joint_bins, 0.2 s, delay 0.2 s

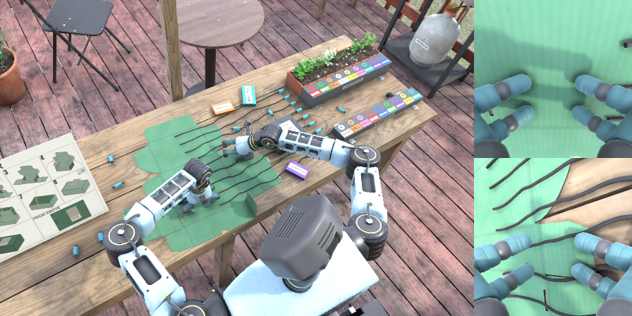R joints 73 46 -86 86 -98 41 -37, 622 -143 27, 47 44 -77, -10 -83 -54, 39, tips 19 -27 112, 19 27 112, -19 27 112, -19 -28 112. L joints 82 21 -95 87 -98 81 -23, 480 46 -1, 0 0 -100, 1 -100 0, 40, tips 19 28 112, 19 -28 112, -19 -28 112, -19 28 112. Torso joints 623. Base. Camera -77 274 1171, 48 -31 -82, -46 -88 7

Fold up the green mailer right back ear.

132 123 128 119 141 143 105 88 128 128 128 128 128 128 128 128 128 128 128 128 127 127 127 126 127 127 127 92 128 128 128 128 128 128 128 128 128 128 127 128 128 128 128 128
